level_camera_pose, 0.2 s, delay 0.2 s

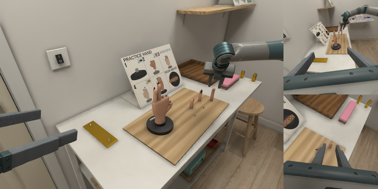R 384 427 808, 22 83 51, 92 0 -39, 38. L -210 244 290, 51 36 78, 84 0 -55, 128. Base. Camera 555, -1 51 86, 100 3 0
R596607452522583551592500461038 L448561322551536578584500445128 B500500500

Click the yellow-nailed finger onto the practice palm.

R596610453522583551592500460038
